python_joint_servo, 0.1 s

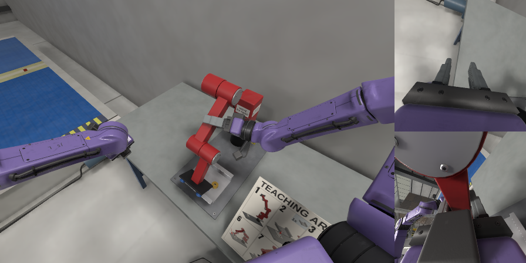R joints 150 43 -4 127 -90 52 40, 529 -203 316, 73 66 -17, 33 -56 -76, 44. L joints 101 31 65 99 -93 -80 -48, 597 131 196, 50 13 -86, 50 -85 16, 42. Torso joints 813. Base. Head -18 48. Camera 125 -25 747, 64 -21 -74, -31 -95 0
right.servo_j([2.621, 0.751, -0.072, 2.208, -1.578, 0.909, 0.700])
right.gripper.move(0.044)
left.servo_j([1.765, 0.546, 1.136, 1.720, -1.630, -1.389, -0.840])
left.gripper.move(0.042)
torso.move(0.813)
base.move(0.000, 0.000, 0.000)
head.move(-0.315, 0.837)

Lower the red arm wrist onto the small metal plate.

right.servo_j([2.611, 0.748, -0.072, 2.201, -1.575, 0.904, 0.657])
right.gripper.move(0.034)
left.servo_j([1.764, 0.545, 1.137, 1.717, -1.630, -1.389, -0.842])
head.move(-0.312, 0.837)
